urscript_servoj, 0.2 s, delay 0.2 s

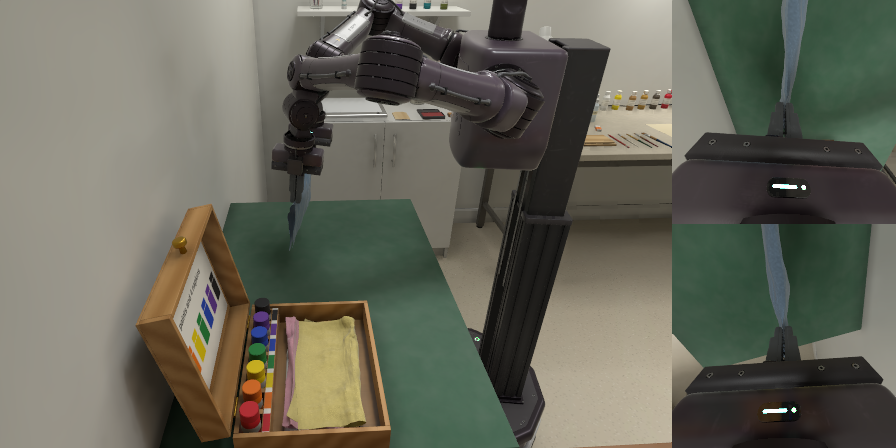R joints 113 11 -113 91 -70 17 80, 504 -14 187, 9 0 -100, 100 -1 9, 2. L joints 114 37 -115 103 -73 12 64, 505 167 187, 9 -1 -100, -100 0 -9, 2. Torso joints 734. Base. Camera 310 1136 681, 9 -86 -50, -99 -11 1
servoj([1.9732, 0.1902, -1.9730, 1.5817, -1.2291, 0.3001, 1.3898]) # right
rq_move(251) # right
servoj([1.9951, 0.6470, -2.0106, 1.7913, -1.2779, 0.2088, 1.1139]) # left
rq_move(251) # left
set_torso([0.734])
set_base([0.000, 0.000, 0.0000])

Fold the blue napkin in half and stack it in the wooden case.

servoj([2.0007, 0.0808, -1.9287, 1.6817, -1.2155, 0.3081, 1.6892]) # right
rq_move(248) # right
servoj([2.0511, 0.8521, -2.0463, 1.9734, -1.3060, 0.1776, 0.9902]) # left
rq_move(248) # left
set_base([0.000, 0.000, 0.0001])
